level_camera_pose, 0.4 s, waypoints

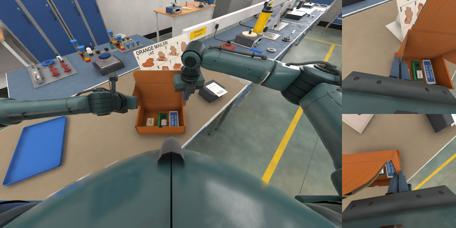R 67 376 391, -1 99 16, 99 -2 15, 3. L -173 389 387, 13 67 73, 98 2 -18, 3. Base. Head 0 52. Camera 1360, 0 79 62, 100 0 0
R517594348499599516599498515003 L457597347513567573598502482003 B500500500 E500500

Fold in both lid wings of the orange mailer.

R513595346499598522599503488005 L460600345496563577600496507005
